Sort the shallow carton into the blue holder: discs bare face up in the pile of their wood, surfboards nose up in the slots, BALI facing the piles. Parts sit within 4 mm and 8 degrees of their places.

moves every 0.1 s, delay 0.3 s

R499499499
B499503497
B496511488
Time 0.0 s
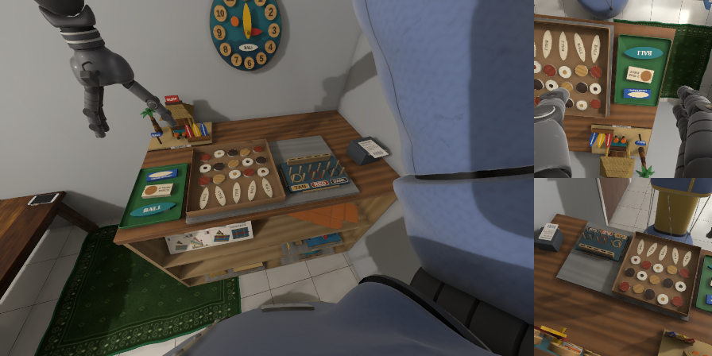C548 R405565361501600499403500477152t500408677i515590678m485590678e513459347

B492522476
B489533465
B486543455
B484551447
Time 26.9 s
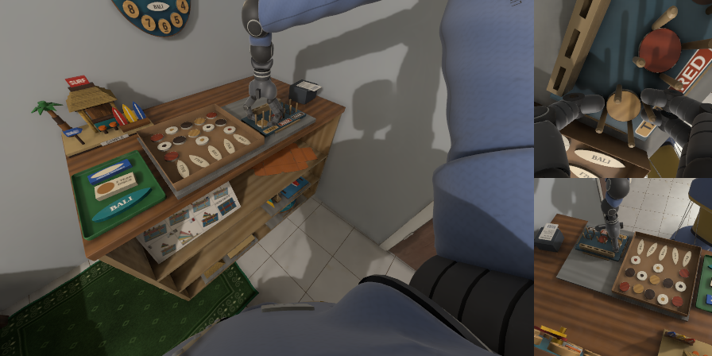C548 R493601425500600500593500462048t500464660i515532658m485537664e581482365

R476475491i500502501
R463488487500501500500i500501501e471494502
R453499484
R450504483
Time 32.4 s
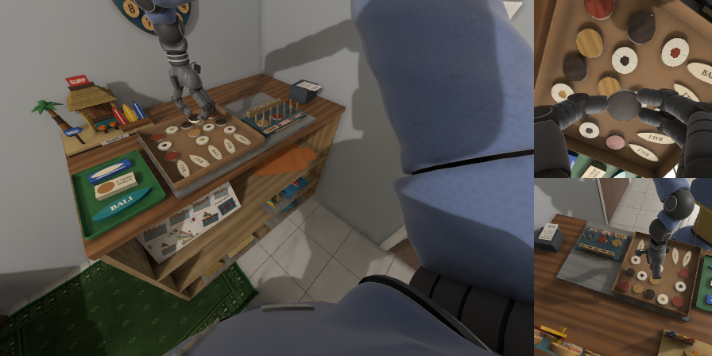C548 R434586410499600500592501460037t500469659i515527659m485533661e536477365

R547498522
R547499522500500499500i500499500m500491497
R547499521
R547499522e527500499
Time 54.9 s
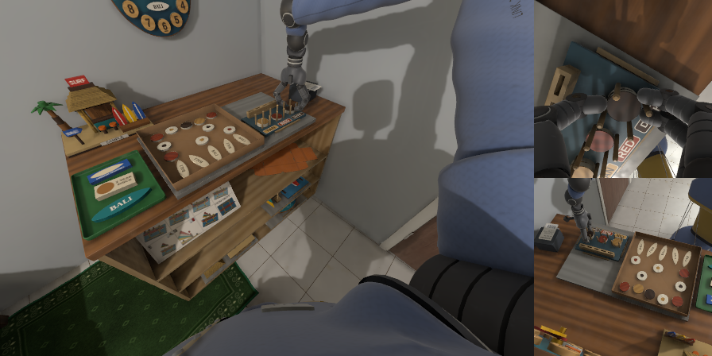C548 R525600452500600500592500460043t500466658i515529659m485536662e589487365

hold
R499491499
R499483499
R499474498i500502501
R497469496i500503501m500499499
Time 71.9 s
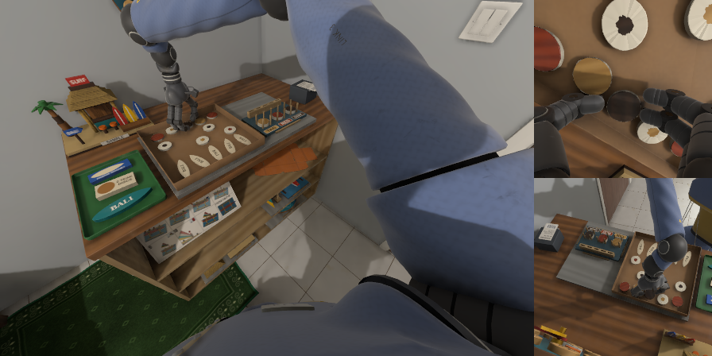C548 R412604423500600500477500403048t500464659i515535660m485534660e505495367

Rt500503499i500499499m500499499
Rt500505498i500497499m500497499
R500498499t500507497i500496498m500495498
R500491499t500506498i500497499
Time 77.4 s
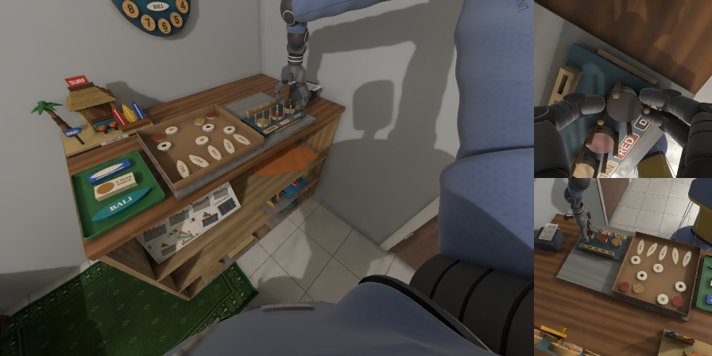C548 R525598453500600500592500460046t500464659i515531659m485537663e588484364

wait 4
R499498498
hold
hold
hold
R499491499
R499482499
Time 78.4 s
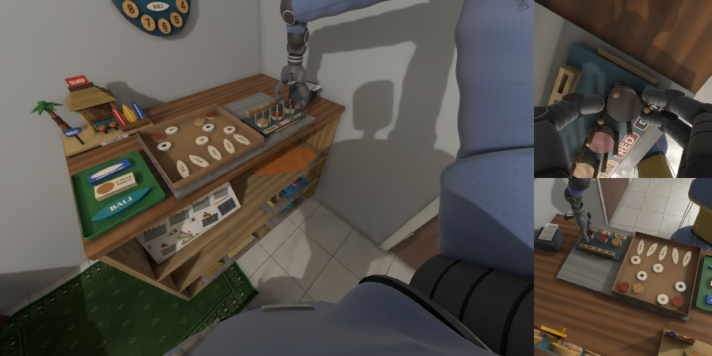C548 R525598452500600500592500460048t500464659i515534660m485535661e588484364

R495473498500502500500
R489469496500505500500
R472477493500512500500
R456491490499519500500
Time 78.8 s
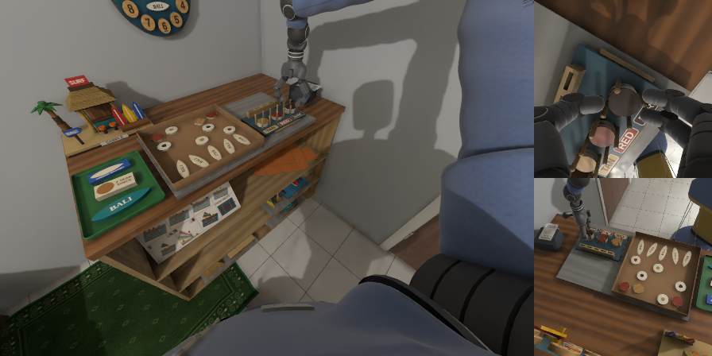C548 R524592452500600500591500459048t500464659i515534660m485535661e587481363

R448501489499522500500e469508512
R446503488500524500500e468509512
R446502488500524500500e468511512
R447502488500524501500e466511512
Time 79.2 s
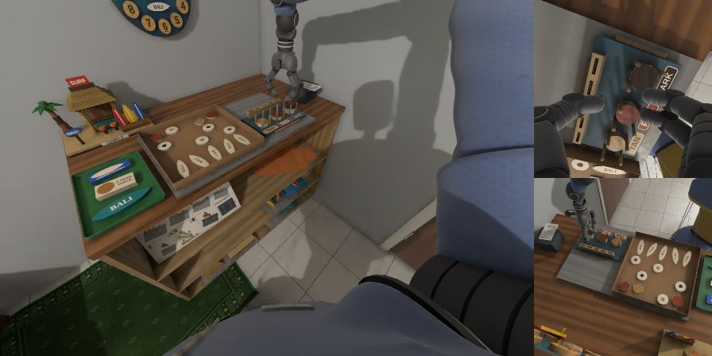C548 R508587449500600500578500438048t500464659i515534660m485535661e578480365

R447502489500524501500e462502506
R447502488500524500500e460503505
R446502488500524500500e461510507
R446503489500524501500e459508505
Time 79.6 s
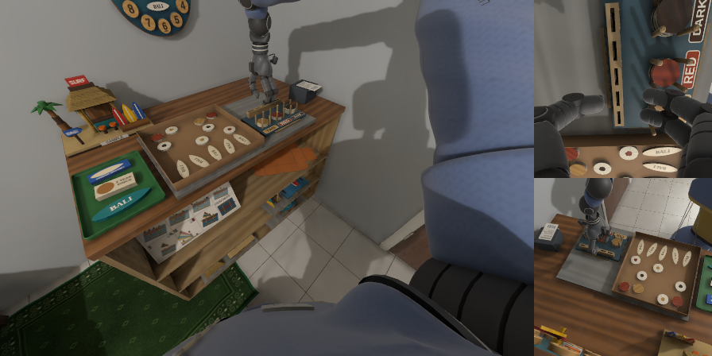C548 R485588445500600500551500414048t500464659i515534660m485535661e563482368

R448503489500524501500e457504501
R447502488500525501500e457508502
R447502488500524501500e456509501
R447503489501524500500e453508498
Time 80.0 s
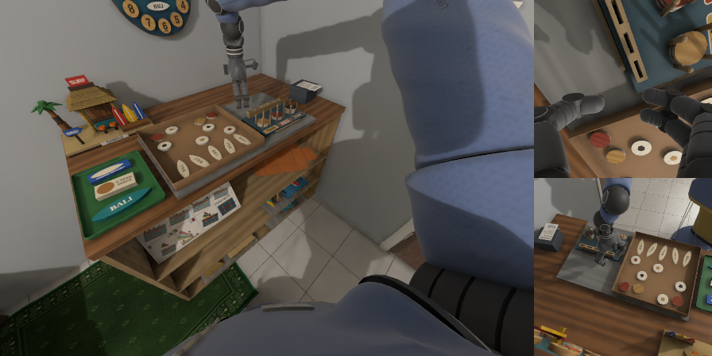C548 R462590441500600500516500401048t500464659i515534660m485535661e545483369

R448503489501524500500e453512498
R450503489500523501500e455512496
R453506489500518501500e455509493
R458508490501512500500
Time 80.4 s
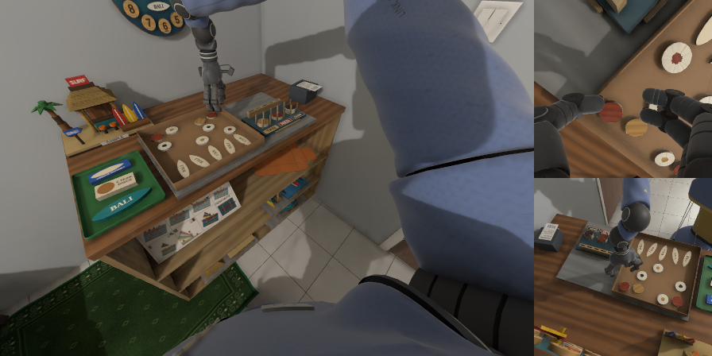C548 R440592437501600500480500402048t500464659i515534660m485535661e526486369

R469508492501507500500
R480506495
R491503497500500501500
hold
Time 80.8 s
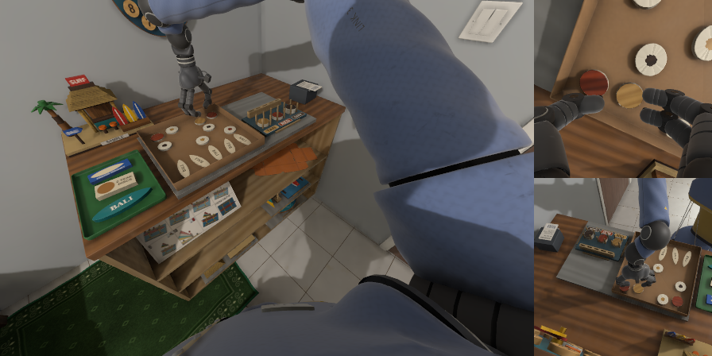C548 R423595433501600500460500408048t500464659i515534660m485535661e510490366

hold
R500503499
R500508499
R500512499
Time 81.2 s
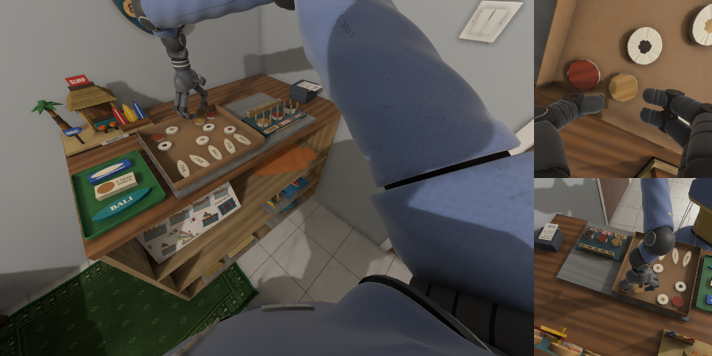C548 R420596432500600500460500408048t500464659i515534660m485535661e508491366

R500513499
R500513499
R500510499
R500504498
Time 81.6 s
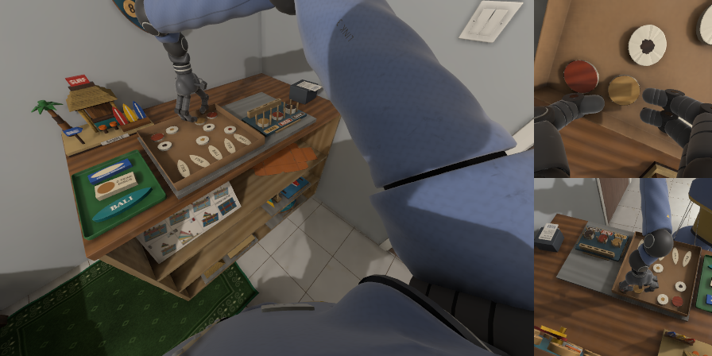C548 R420601433500600500460500408048t500464659i515534660m485535661e509494368

R499500498
hold
hold
Rt500504500i500496500m500496499
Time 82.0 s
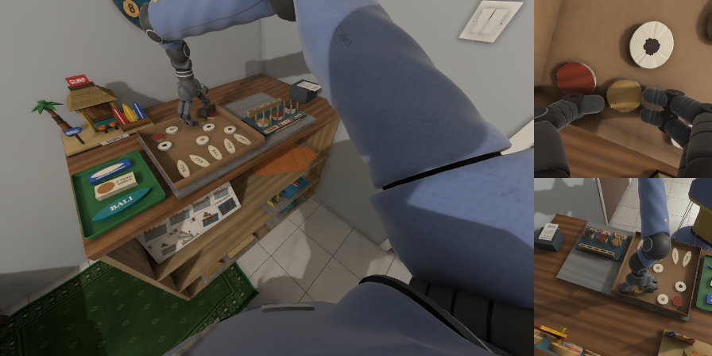C548 R420604433500600500460500408048t500464659i515534660m485535661e509495369

Rt500505500i500495500m500495499
Rt500504500i500495500
Ri500499500m500499500
Rt500503499i500498499m500499500
Rt500505498i500497498m500498499
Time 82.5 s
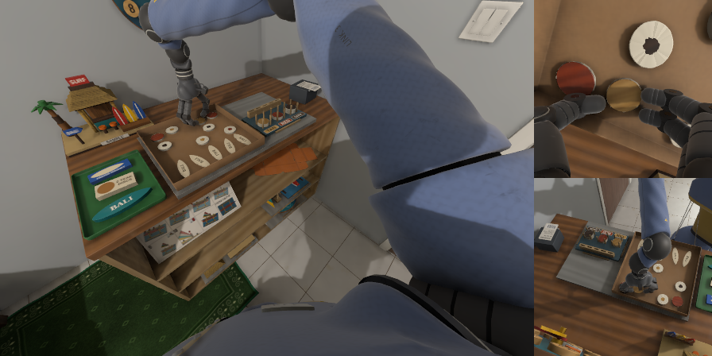C548 R420604433500600500460500408041t500467659i515531660m485531660e509495369

R500498499t500506498i500495498m500497499
R500491499
R500482498t500506498i500493498m500498499
R503468498500499500500
R508459497500497500500e501477490
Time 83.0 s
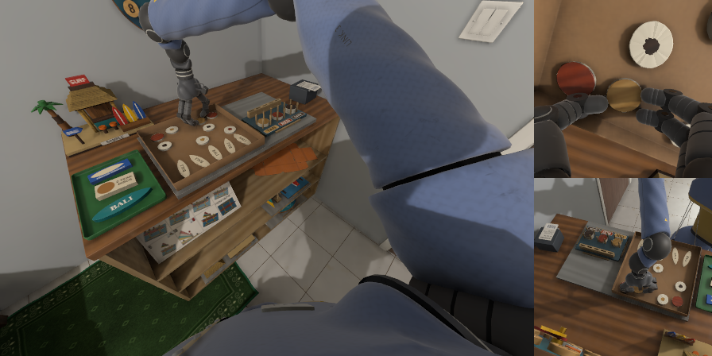C548 R420603433500600500460500408039t500469659i515532661m485528659e509495368

R522462495500494500500i500492497m500499500
R538472493500490499500
R549486494500487500500
R552495493500485500500
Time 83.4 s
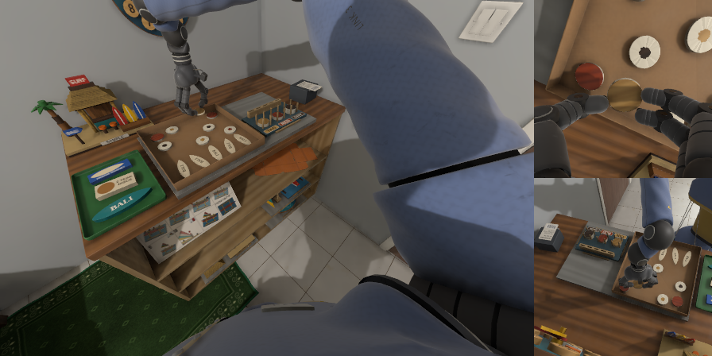C548 R423590432500600500463500407038t500469659i515533661m485527658e511488366

R554499492500485499500
R553499491499485499500e547488498
R553499491499485499500e547488495
R554498492500485500500e547489494
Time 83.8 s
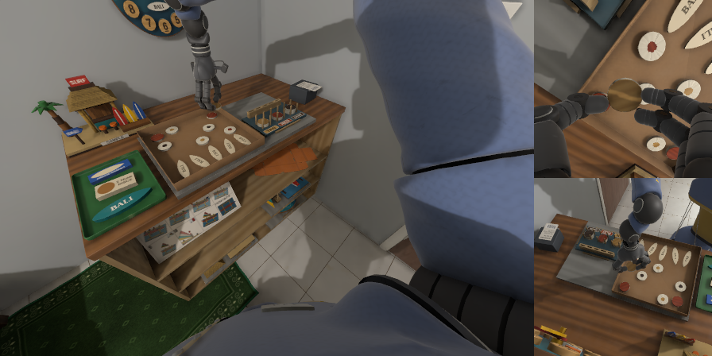C548 R447585429500600501485501401038t500469659i515533661m485527658e537477365

R553498492500485500500
R552499492499486499500
R547502493499489499500
R541505493500493499500
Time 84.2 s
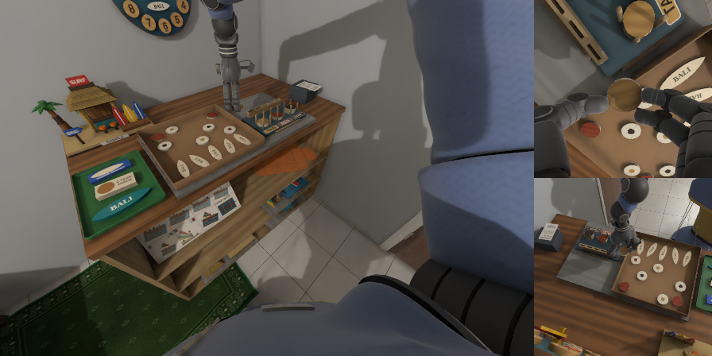C548 R471585425499600501508501400038t500469659i515533661m485527658e560471362

R530505495500497499500
R519504496
R508503498
hold
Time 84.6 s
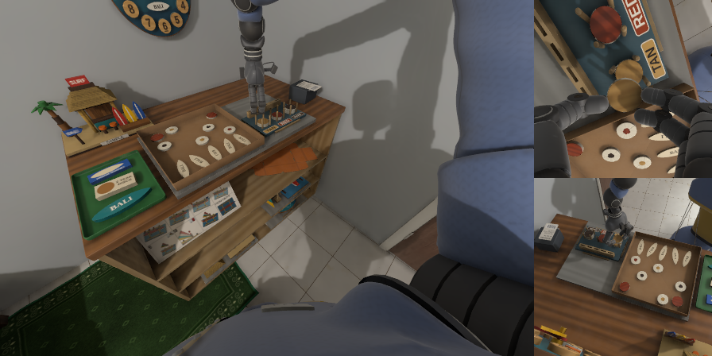C548 R488587423499600500520501402038t500469659i515533661m485527658e575470359

hold
R500498499500499500500
hold
R500498498500500500500
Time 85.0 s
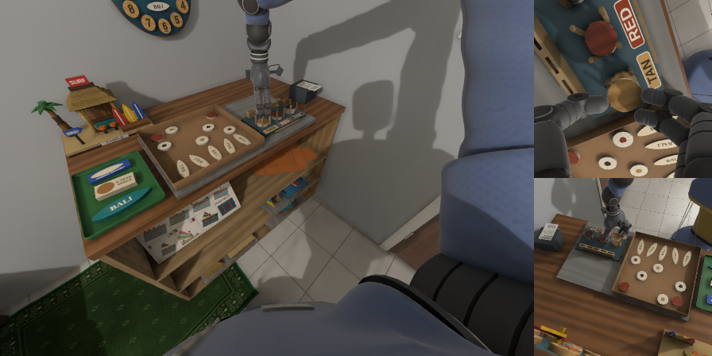C548 R491588422500600500520500402038t500469659i515533661m485527658e577470359

R499499498
R499503499
R499507499500501500500
R500513499e502514509
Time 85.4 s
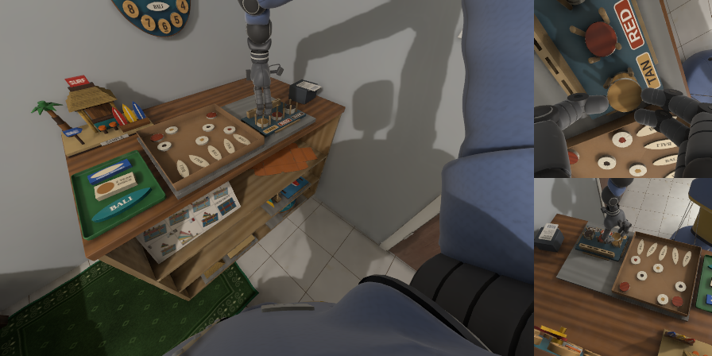C548 R491588422500600500520500402038t500469659i515533661m485527658e577470359

R500517499e506522513
R500517499e505521512
R499513499
R499506499
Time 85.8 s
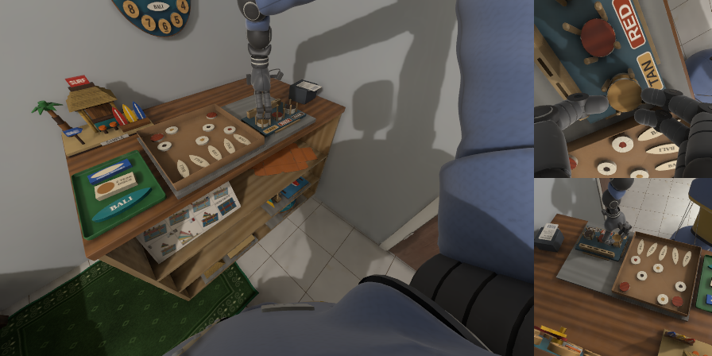C548 R491594422500600500519500402038t500469659i515533661m485527658e579476362

hold
Ri500491496m500499500
hold
Rt500504498i500493497
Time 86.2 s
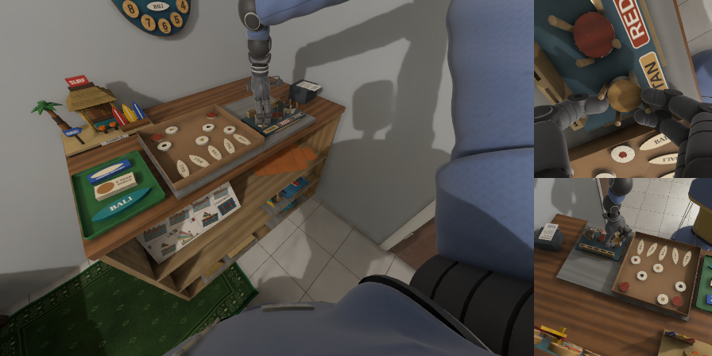C548 R491598422500600500520500402037t500469659i515533661m485526658e579478364

Rt500501499i500498499m500501500
Rt500499500i500501500
Rt500498500i500503500m500503500
Rt500496500i500504502m500504500
Rt500496500m500504500
Ri500501500m500504500
Rm500502500
hold
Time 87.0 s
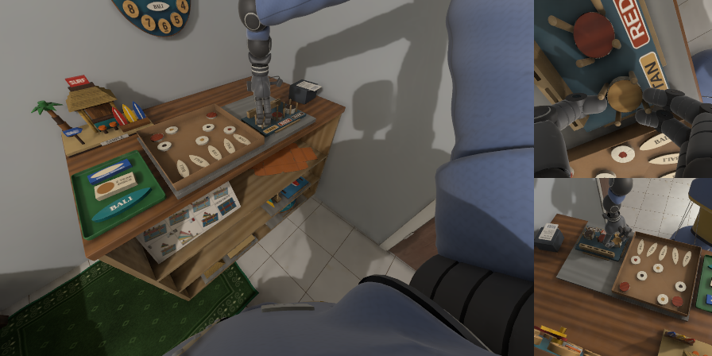C548 R491598422500600500520500402044t500466659i515536662m485529658e579478364

hold
R499492498
R499484498
R497475498500498500500t500499500m500502501
R492471496500495500500i500499499
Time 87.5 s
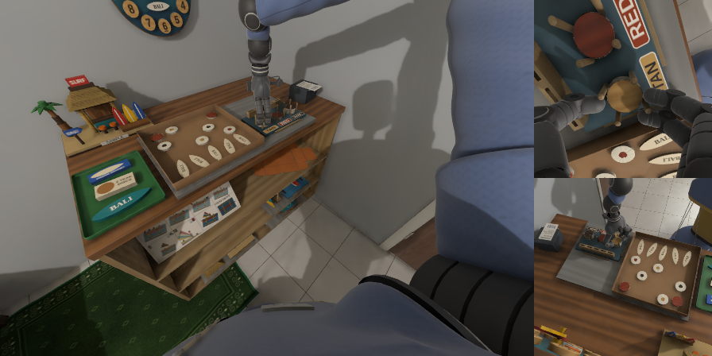C548 R491597422500600500520500402046t500465659i515536661m485531658e579478363

R479479490500487500500m500503501
R466490484500479499500m500502501e472489499
R458500481500474499500e466492501
R457503481501473500500m500501501e467495501
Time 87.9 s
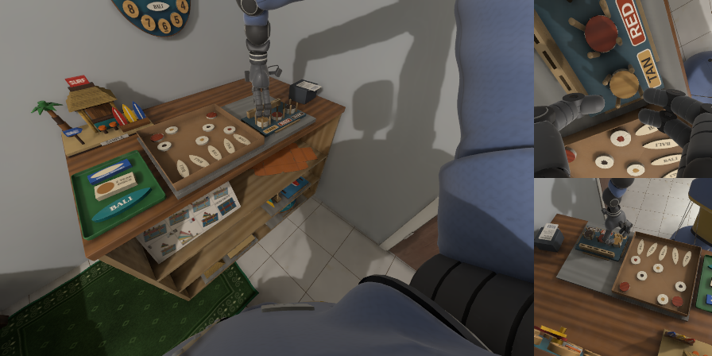C548 R487587421499600500529500404047t500464659i515535660m485533659e576473361

R459505481501473500500e468498502
R459505481500473500500e466498501
R458505481500473500500e465498501
R457505481500473500500e465499500
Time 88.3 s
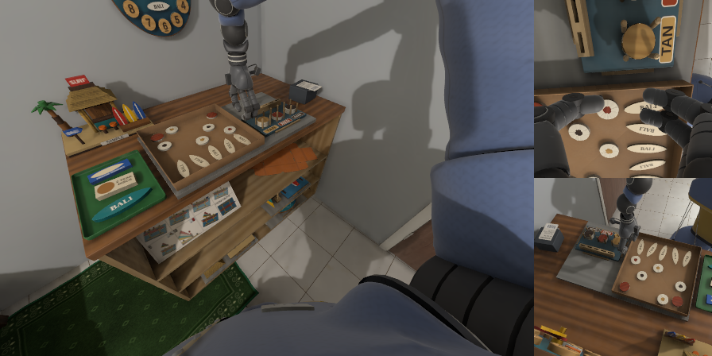C548 R469588413501600500564500423048t500464659i515535660m485535660e562469360

R456505480500473501500e465499499
R458506480500475501500
R460507481500480501500
R464509483500487500500
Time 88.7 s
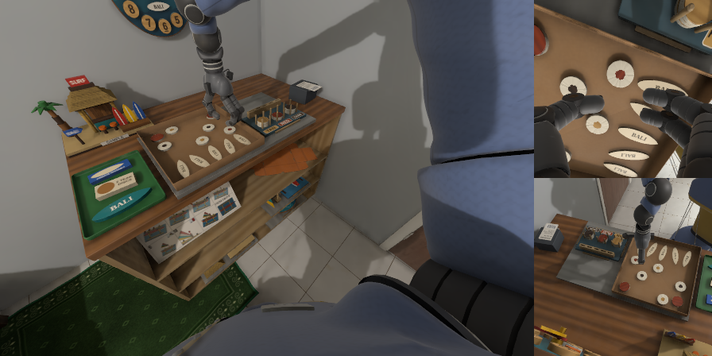C548 R453591406501600500587499451048t500464659i515535660m485535660e550467360

R473509487500493500500
R483507491
R492503495
hold
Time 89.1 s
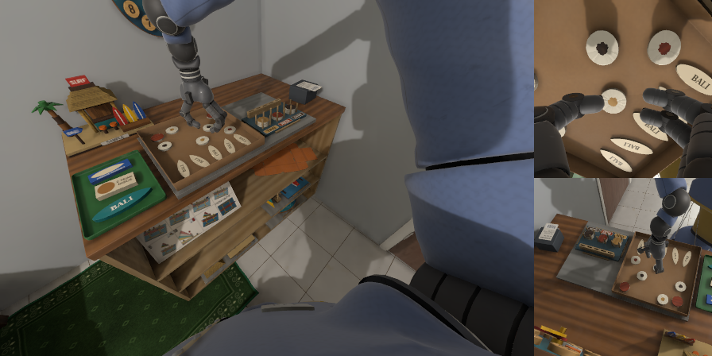C548 R436596399501600500597499476048t500464659i515535660m485535660e533468359

hold
hold
R499503499
R499507499
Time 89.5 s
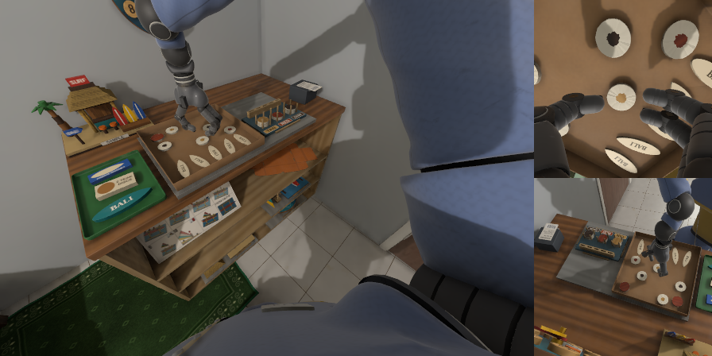C548 R434597398500600500597500476048t500464659i515535660m485535660e531469360

R499512499
R498514498
R498513498
R499509498
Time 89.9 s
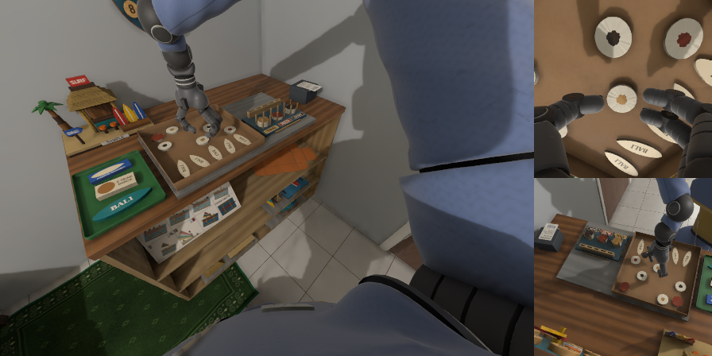C548 R434600398500600500597500476048t500464659i515535660m485535660e531471361

R499504499
R499500499
hold
hold
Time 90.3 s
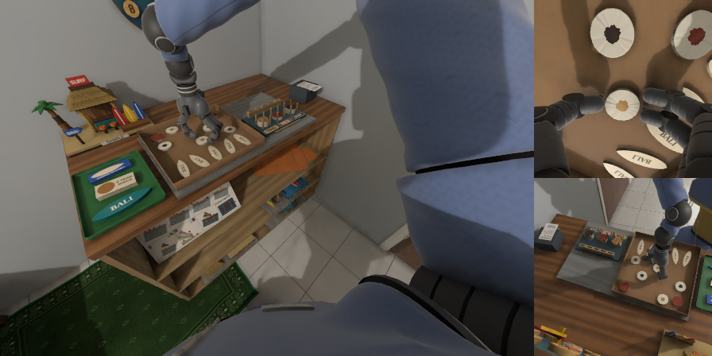C548 R434604398500600500597500476048t500464659i515535660m485535660e530474362

Rt500504500i500496500m500496500
Rt500505500i500495500m500495500
Ri500495500m500495500
Ri500499500m500499500
Rt500503499i500499499m500499499
Rt500505498i500498499m500497499
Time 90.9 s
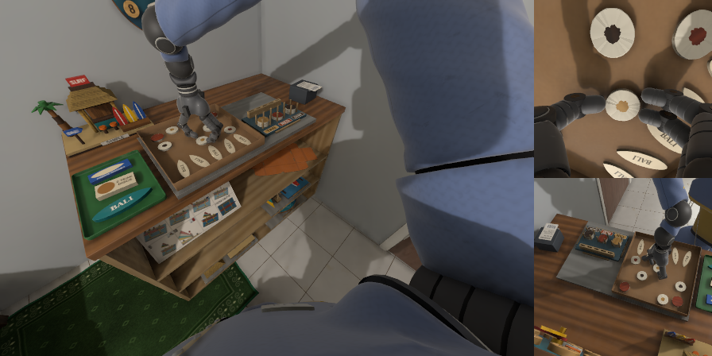C548 R433604398500600500597500476041t500467659i515531660m485531660e530474362

R499498499t500506498i500497499m500495498
R499492499e499496497
R499485500502498500500i500498499m500493498
R495479505509494499500t500505498
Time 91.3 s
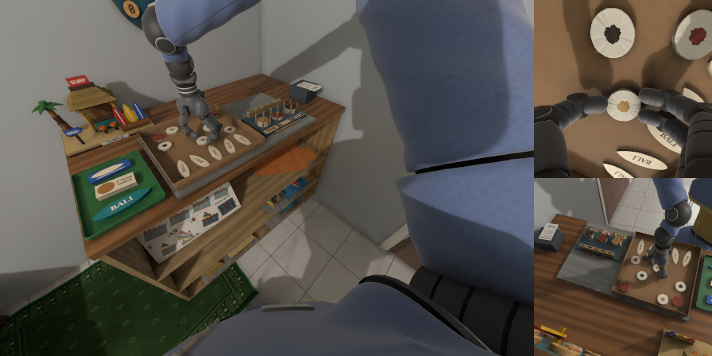C548 R433604398500600500597500476039t500469659i515529659m485532660e530474362

R490478511516489497500i500498500
R487484515520486497500i500499500m500492497
R487491517522485498500
R488495519523484499500
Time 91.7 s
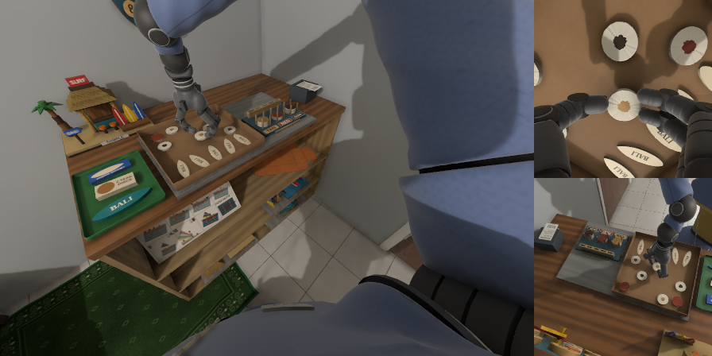C548 R431597401501599512599501485037t500470659i515527659m485533661e526466356

R488496519524484501500
R488496518524484503500
R489497517524484504500e509509510
R490497517523484505500e522524525
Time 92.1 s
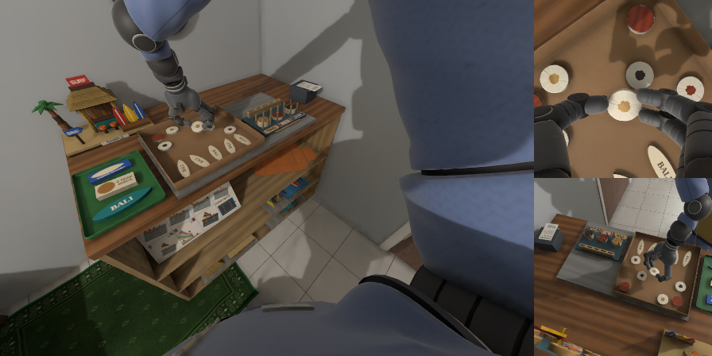C548 R426594410496590543600500508037t500470659i515526659m485533661e521460350

R490498519523484507500e526526527
R490498519522484509500e527525525
R490497518522484509500e537534530
R491498517521484510500e545541533
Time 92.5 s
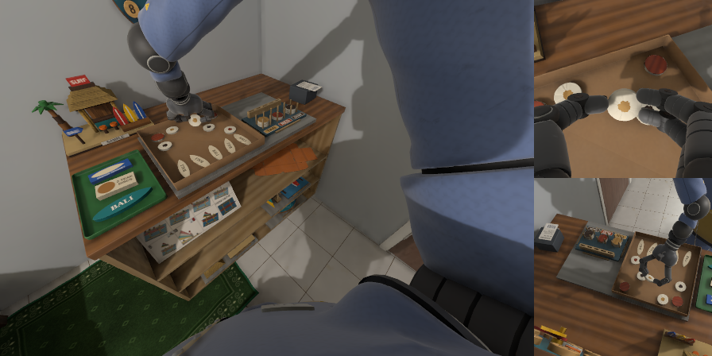C548 R421593419477571567595500532037t500470659i515526659m485533661e527465356

R493499517518485511500e551548534
R494499516516487511500e552551531
R495501514513489510500e545549525
R495501513511490509500e536545520
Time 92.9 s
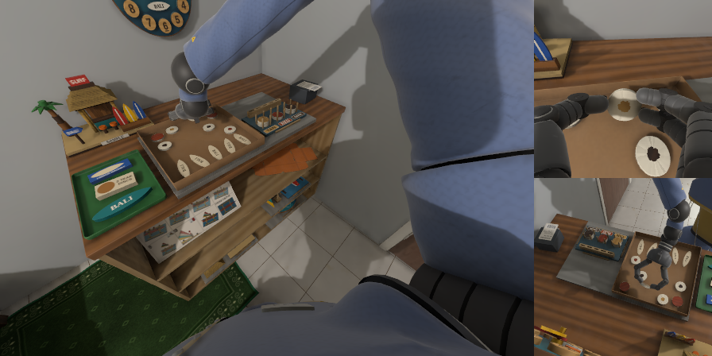C548 R416592427453545576585500553037t500470659i515526659m485533661e544480368

R495503513510492508500e527542517
R494510513507495506500e513537514
R493514510504497503500e501527510
R495512506502498502500e496517506
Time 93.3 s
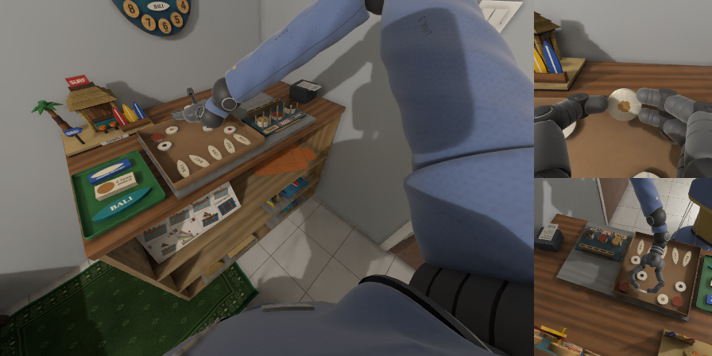C548 R413592433439527574577500564037t500470659i515526659m485533661e558498376

R497508501
hold
hold
hold
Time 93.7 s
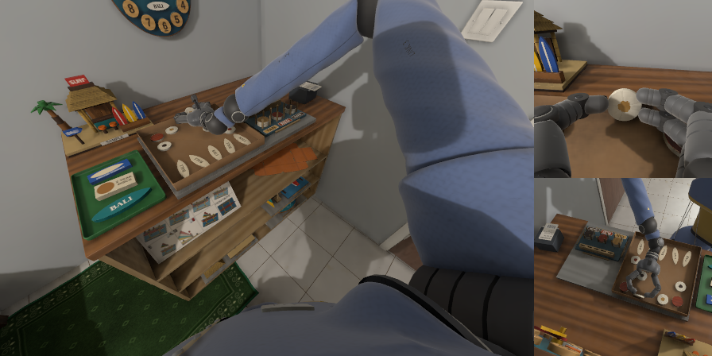C548 R411597436436522573575500566037t500470659i515526659m485533661e558505379

hold
hold
R499499500
hold
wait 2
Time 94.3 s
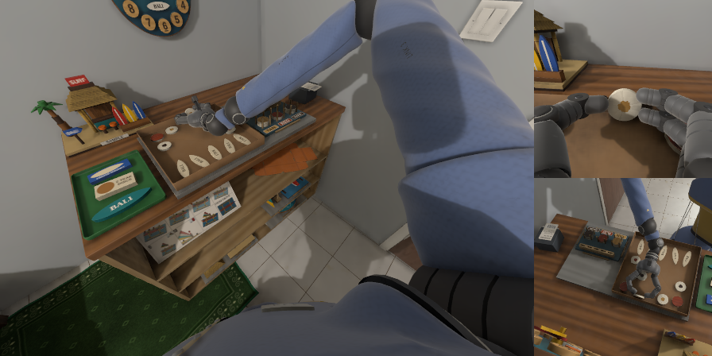C548 R411597436436522573575500566037t500470659i515526659m485533661e557505379

Rt500503499m500495498
Rt500501500m500499500
Rt500499500i500501500m500501500
Rt500497500i500503500m500503501
Rt500495500i500505500m500505503
Ri500507501m500502500
Rt500497500
Rm500499498
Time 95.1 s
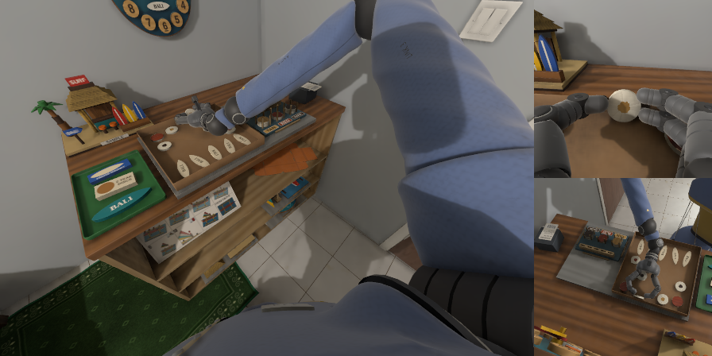C548 R411597436436522573575500566040t500468659i515528659m485534661e557505379

Ri500502501m500499499
hold
hold
R499492500
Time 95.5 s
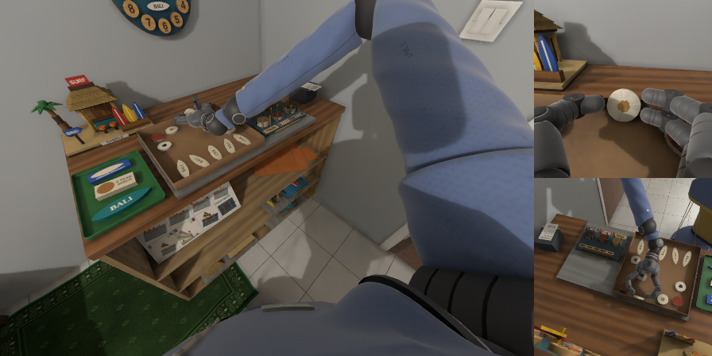C548 R411597436436522573575500566048t500464659i515534660m485535661e557505379

R497485503
R491482509
R484483514
R478490516
R474496513
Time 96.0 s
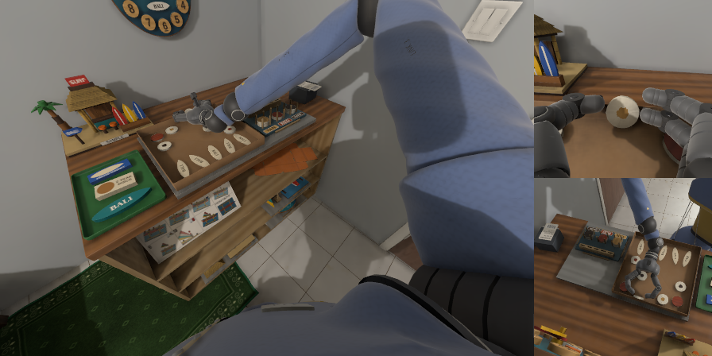C548 R409593439436522573575500566048t500464659i515534660m485535661e557503378

R475500499
R481501485
R494499480499500499500
R506498482497500497500
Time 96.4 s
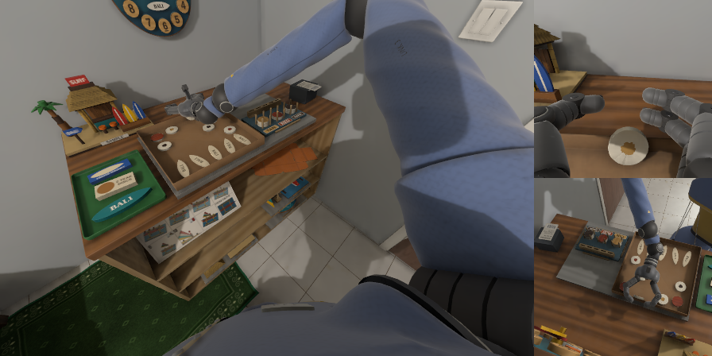C548 R399591443436522573575500566048t500464659i515534660m485535661e550505379

R511498486493500493500
R509499487489500490500e507486495
R508499489486500488500e501481493
R508499490485501487500
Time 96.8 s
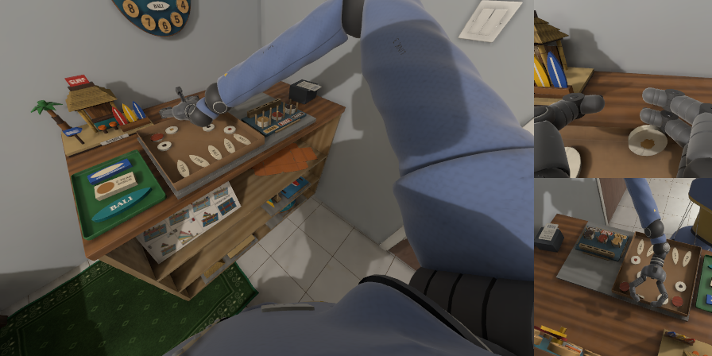C548 R400591436437529572575500566048t500464659i515534660m485535661e551503378

R508499494485501487500
R506499498485501486500
R505499500485502486500
R504499500485502487500
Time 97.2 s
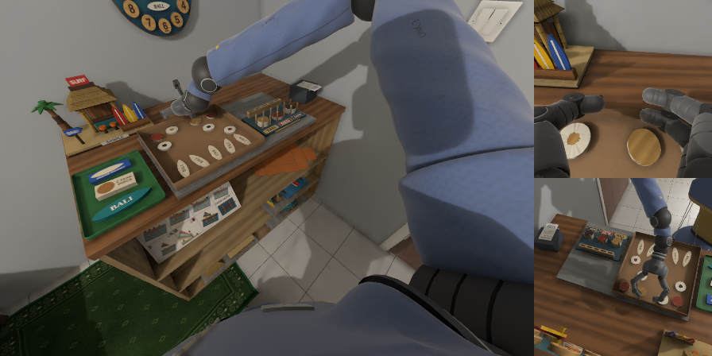C548 R404592432444553563575501566048t500464659i515534660m485535661e551494375

R504499500485502487500
R506500501485502486500
R505500501485502487500
R505500501485502487500
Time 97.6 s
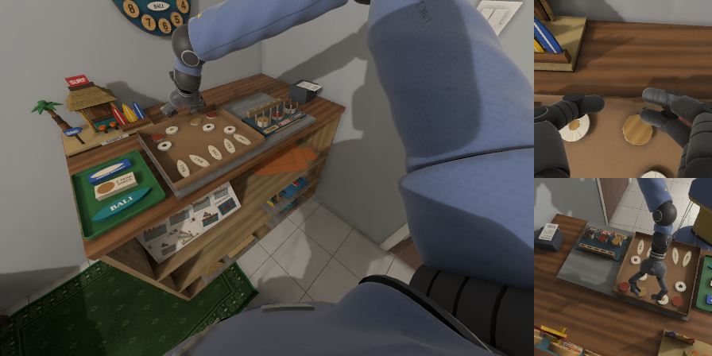C548 R407593432457575550577501564048t500464659i515534660m485535661e544488372

R504500501485502487500
R504500501485501487500
R505500501485501487500
R506501500485502488500
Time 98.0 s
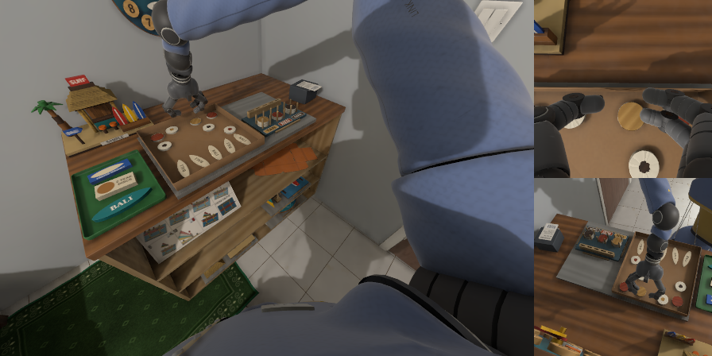C548 R410594433474591532579500562048t500464659i515534660m485535661e532486370

R505501500486502488500
R505501500487501489500
R503500500491501492500
R502500500494501494500
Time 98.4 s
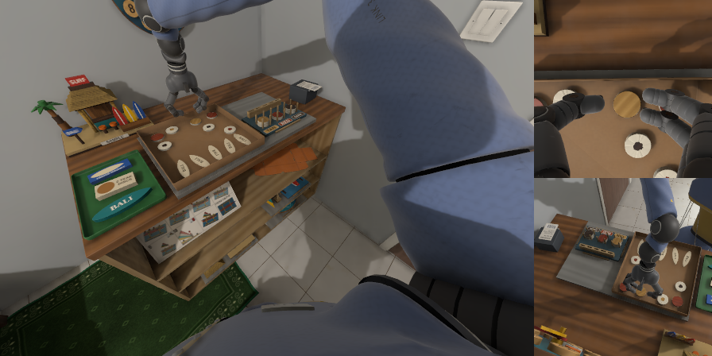C548 R414595433491599510580501560048t500464659i515534660m485535661e515488367

hold
hold
hold
hold
